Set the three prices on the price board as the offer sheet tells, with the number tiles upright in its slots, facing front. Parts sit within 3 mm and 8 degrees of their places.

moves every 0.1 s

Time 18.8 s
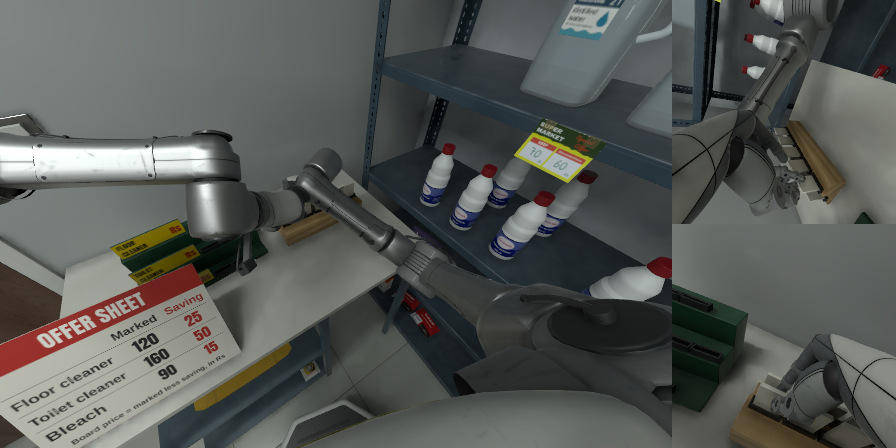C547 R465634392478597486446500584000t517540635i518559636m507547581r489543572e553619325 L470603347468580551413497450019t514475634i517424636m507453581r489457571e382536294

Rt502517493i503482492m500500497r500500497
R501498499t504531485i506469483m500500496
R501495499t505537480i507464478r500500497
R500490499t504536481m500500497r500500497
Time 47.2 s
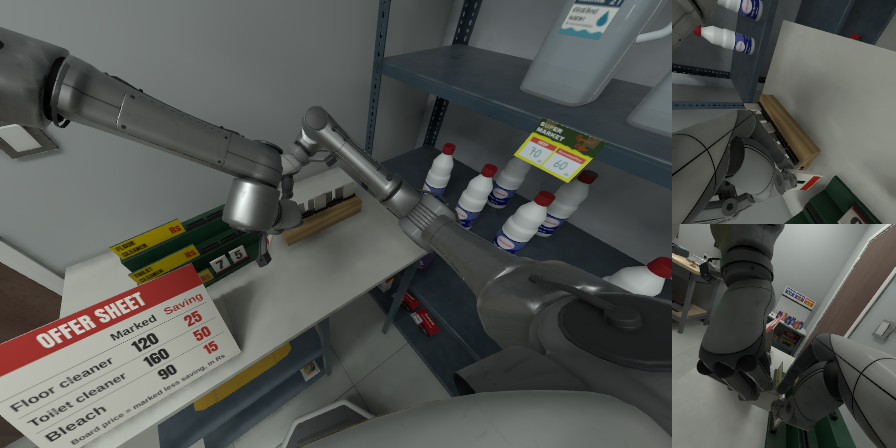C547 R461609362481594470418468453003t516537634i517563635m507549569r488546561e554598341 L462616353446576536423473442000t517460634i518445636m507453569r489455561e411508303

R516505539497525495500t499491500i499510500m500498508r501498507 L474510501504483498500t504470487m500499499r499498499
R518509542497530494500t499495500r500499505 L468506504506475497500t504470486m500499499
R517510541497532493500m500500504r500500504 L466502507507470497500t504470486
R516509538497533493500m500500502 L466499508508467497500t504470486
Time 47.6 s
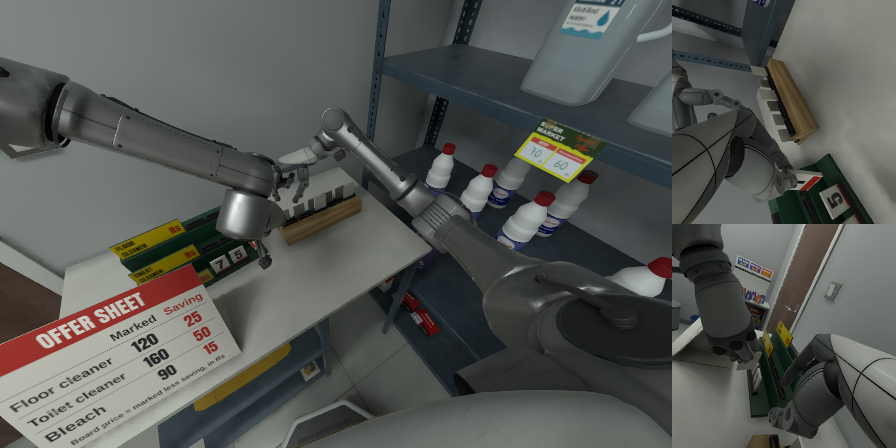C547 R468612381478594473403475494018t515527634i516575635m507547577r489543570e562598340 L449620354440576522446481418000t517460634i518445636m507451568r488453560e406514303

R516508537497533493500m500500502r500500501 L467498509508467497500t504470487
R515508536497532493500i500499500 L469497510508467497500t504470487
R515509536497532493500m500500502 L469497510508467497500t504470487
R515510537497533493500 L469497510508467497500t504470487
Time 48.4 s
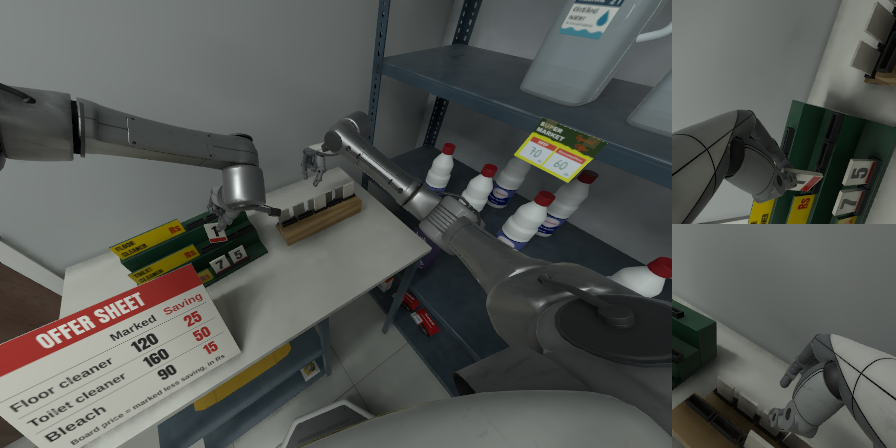C547 R482622416477596484435498576018t515527634i516574635m507547580r489543571e564598340 L421620361448583480540503408000t517460634i518444636m507451568r488453560e402525305

R504520515500514497500 L464510506507472498500t504470487
R501514504501507498500 L473513504505480498500t504470487
R500506499 L485515501503490499500t504470487
R500500498 L495511499t504470487
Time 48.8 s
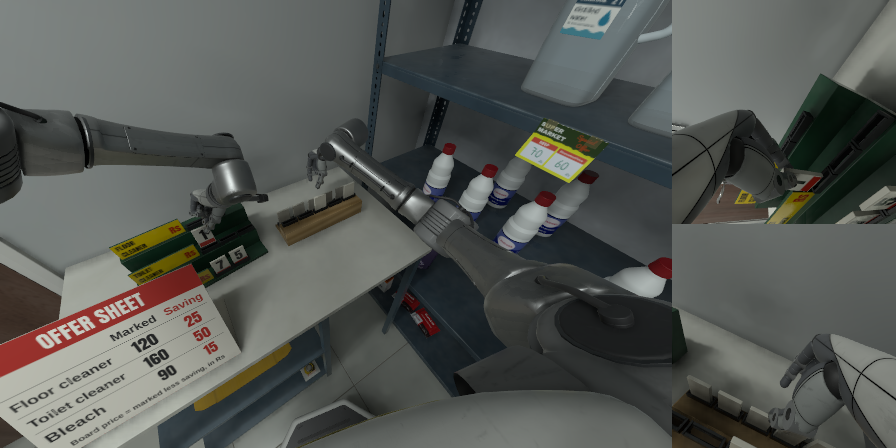C547 R483629420478597486446500584018t515527634i516574635m507547580r489543571e563600338 L411626363458586471565507425000t517460634i518444636m507451568r488453560e401532305

Lt504470487
L500499499t505470487
Lt505470487
Lt505470487
L499499499500499500500t505470487
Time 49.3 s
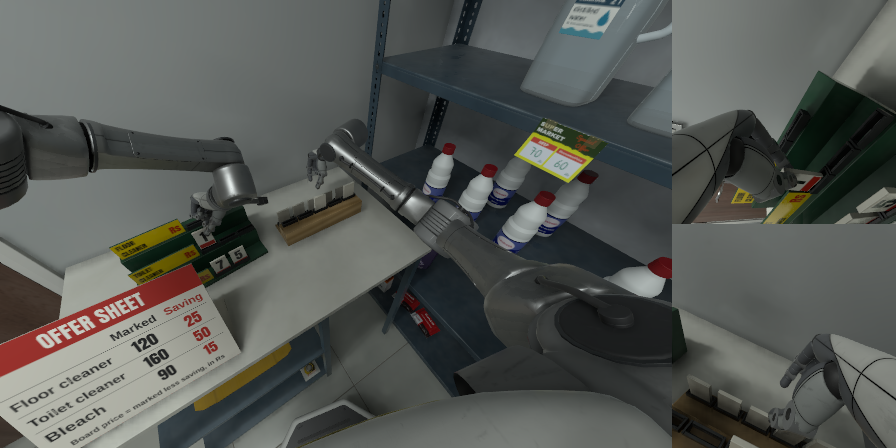C547 R483629420478597486446500584018t515527634i516574635m507547580r489543571e562600339 L410627363458586472565507425000t517460634i518444636m507451568r488453560e400533305

Lt505470487
R499499498 Lt505470487
Lt505470487
hold
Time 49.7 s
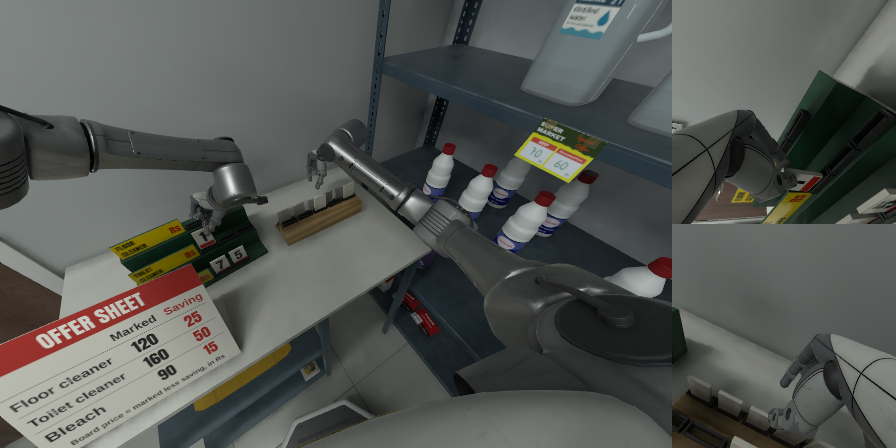C547 R483629420478597486446500584018t515527634i516574635m507547580r489543571e562600339 L410627363458586471566507425000t517460634i518444636m507451568r488453560e401533305

hold
L499499499502499500500
L499500499504497500500
L499501499
L500502499
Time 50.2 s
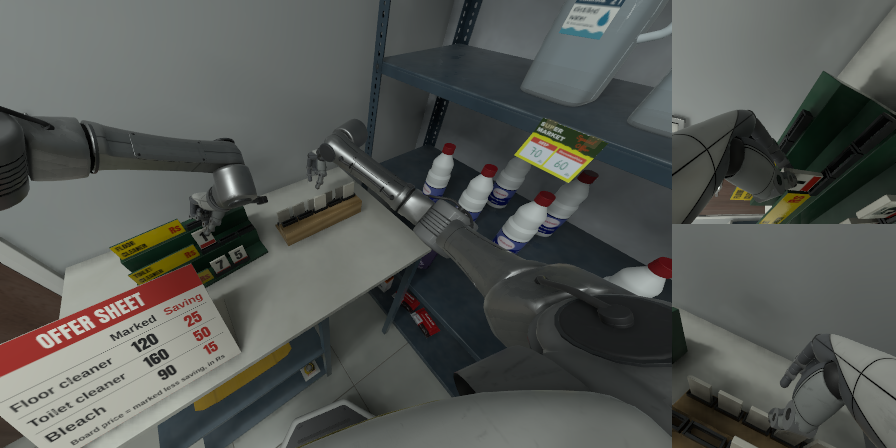C547 R483629420478597486446500584018t515527634i516574635m507547580r489543571e562600339 L410627364459587473568510427000t517460634i518444636m507451568r488453560e401534305

hold
hold
hold
R500509498499501500500t501503500i500498500
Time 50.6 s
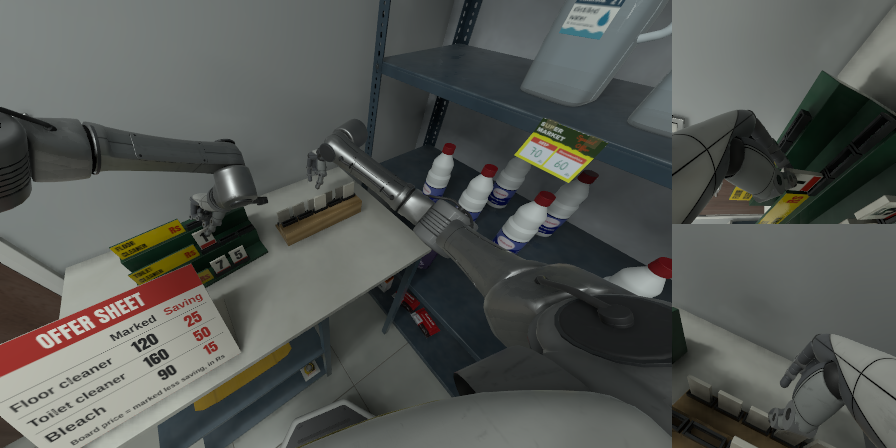C547 R483629420478597486446500584018t515527634i516574635m507547580r489543571e562600339 L410628364459587473568510427000t517460634i518444636m507451568r488453560e401534305

R500521498t501505500i500496500 L499501498501500500500
R500531498 L499503499
R500534498t501504500i500496500 L499505499
R500530498t501503500i500496500 L500508499
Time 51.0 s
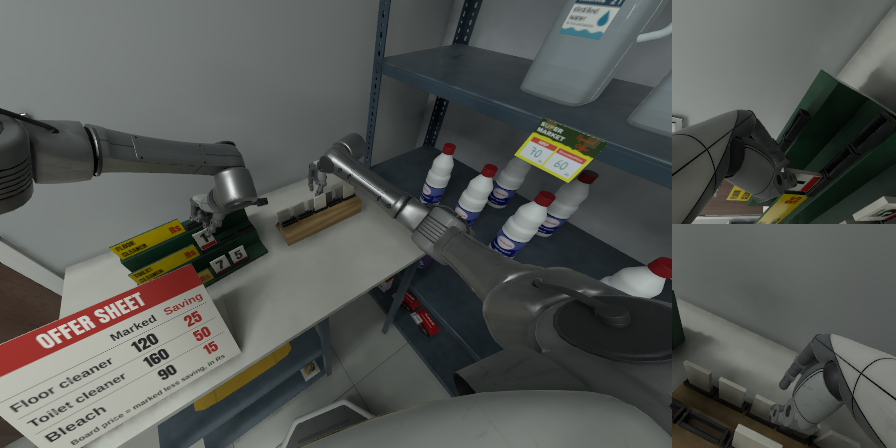C547 R483641420478597485446501584011t515532634i517571635m507547580r489543571e561604336 L410629364459587474568510427000t517460634i518444636m507451568r488453560e401535306

R500521498t501503500i500496500 L500509498
R500510498t500503500i500496500 L500506498
Rt500504500i500496500
Ri500496500
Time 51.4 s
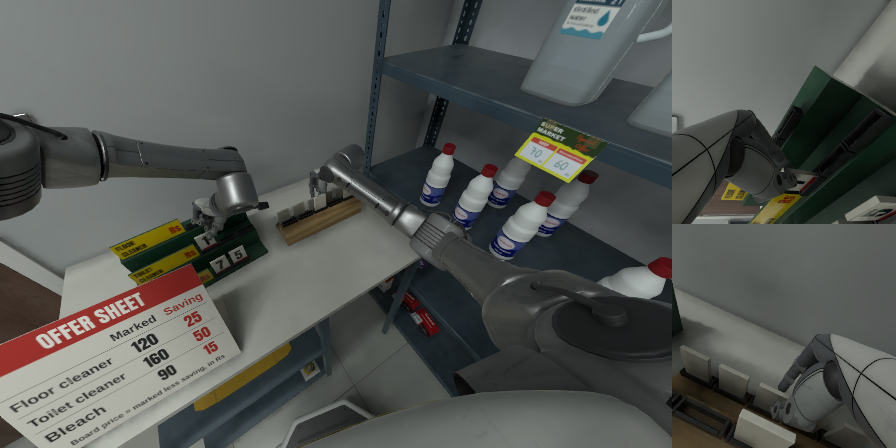C547 R483647419478597486446500584005t516536634i517566635m507547580r489543571e560607334 L410632364459587474568510427000t517460634i518444636m507451568r488453560e401537306

Rt501504500i501496500
Rt501504500i501496500
Ri501496500
Rt500504500i500496500
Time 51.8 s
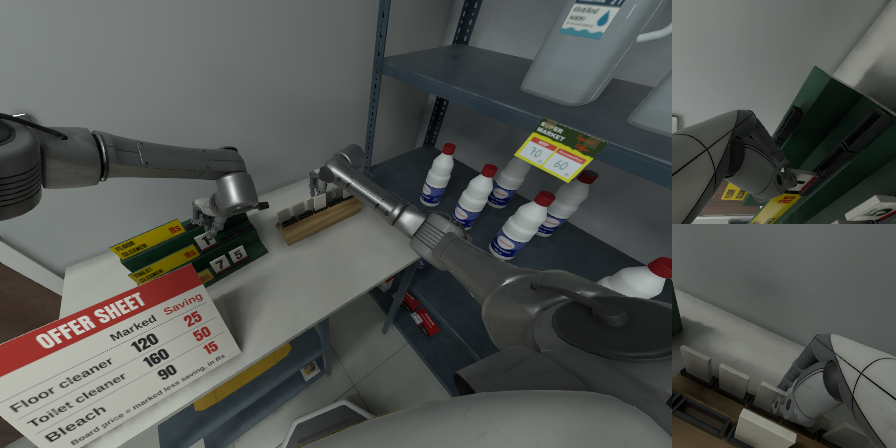C547 R483647420478597486446500584000t517540634i518561636m507547580r489543571e560607335 L410632364459587474568510427000t517460634i518444636m507451568r488453560e401537306

Rt501504500i500495500
Rt500505498i500495498
Rt501515494i503484493m500500497r500500498
Rt503526488i505475487r500500497
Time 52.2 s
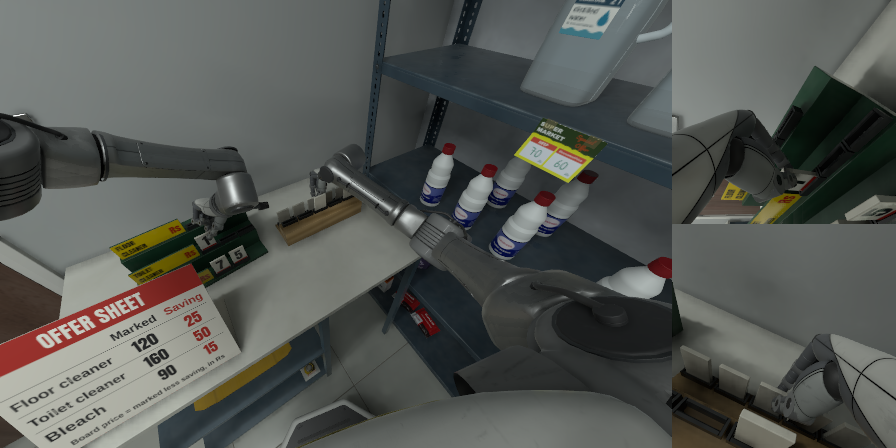C547 R483647420478597486446500584000t517541634i518559635m507547580r489543571e560607335 L410632364459587474568510427000t517460634i518444636m507451568r488453560e401537306

Rt503528487i505474486m500500496r500500497
Rt503528487i505474486m500500497r500500497 Lt505477491i504523490
Rt503527488m500500497r500500497 Lt501492497i501508497
Rt503527488m500500497r500500497 L500500499t500501500i500499500
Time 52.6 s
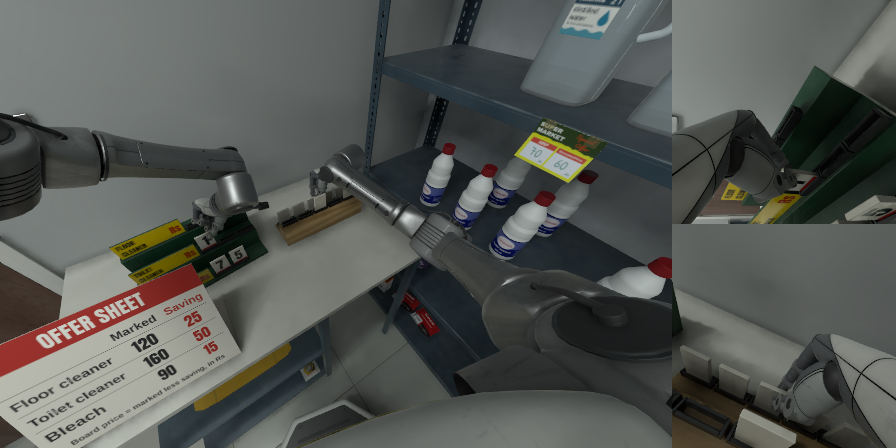C547 R483647420478597486446500584000t517543633i518558635m507547575r489544567e560607335 L410632364459587474568510427000t517460634i518444636m507451568r488453560e401537306

Rt503527488m500500497r500500497
Rt503527488m500500497r500501497 Lt500501500
R500496499t503527488m500500497r500501497 Li500500499
R500493499t503527488m500500497 L500498498t500502500i500498500
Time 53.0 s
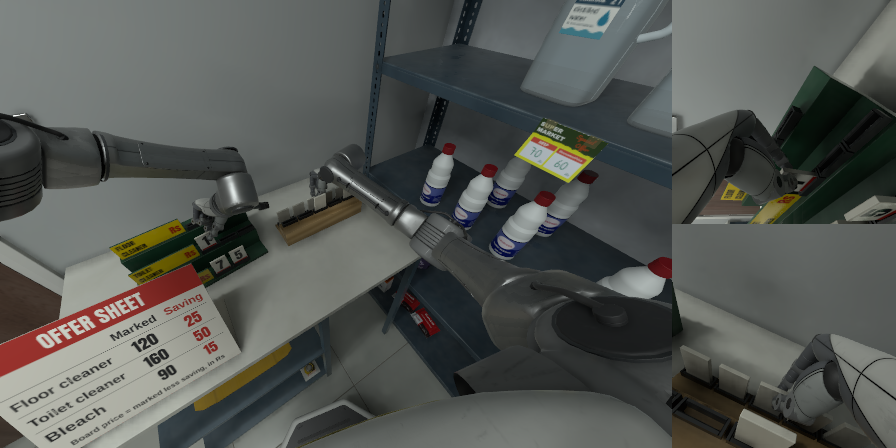C547 R483647420478597486446500584000t517543634i518558635m507547571r489544563e560606335 L410632364459587474568510427000t516462634i518442636m507451568r488453560e401537306

R500489499t503527488m500500497r500501498 L500496498t499506499i499491499m500501503r500502503
R500484498t503527488m500501498 L500492499t498509499i498487499m500500505r500501505
R500476497501496501500t503527488m500501498r500501499 L501485498t498510500i498487500m500501508r500501506
R499469494501490502500t503527488r500501499 L503477497500501500500t498510500i499489500m500500505r501501506
